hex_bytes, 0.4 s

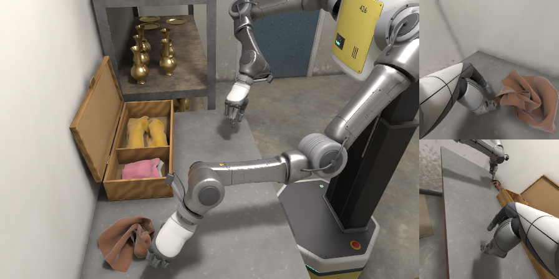R 103 660 965, -3 100 -7, -57 -7 -82, 21, tips 14 25 134, 16 77 135, 7 47 80, -11 43 72. L -143 699 431, -36 91 22, 41 -5 91, 9, tips 16 -32 134, 17 -68 135, 7 -47 80, -11 -43 71. Base. Camera 742, 0 61 79, 100 0 0

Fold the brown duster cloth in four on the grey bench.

800800800800800800CBE8008008008008008008008008008008008007D781390F800800800EA6800800800800800800800800800800800800800800800
